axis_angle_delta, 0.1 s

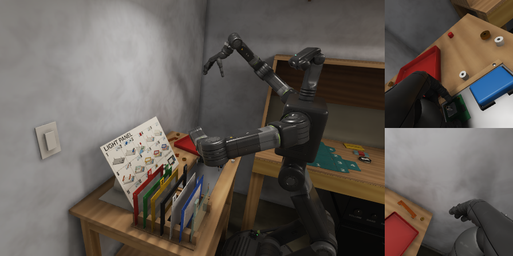R 520 -161 474, 0 0 -100, 100 0 0, 96, tips 15 -12 123, 21 106 124, 4 106 125, -13 107 122, -28 104 102. L 442 82 26, 1 -4 -100, -11 99 -4, 21, tips 15 -21 124, 15 -70 126, 7 -44 68, -10 -41 61, -22 -40 54. Base. Camera 31 1109 656, 40 -84 -37, -89 -45 6

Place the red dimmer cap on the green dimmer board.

right position: 0.0 0.0 0.0; rotation: 1.00 -0.06 -0.03 0.1
left position: 0.0 -0.1 1.5; gripper: 1.8; thumb: 0.0 -0.3 0.0; index: 0.0 0.0 -0.1; middle: 0.0 0.0 0.5; ring: 0.0 0.2 0.3; little: 0.1 0.1 0.4
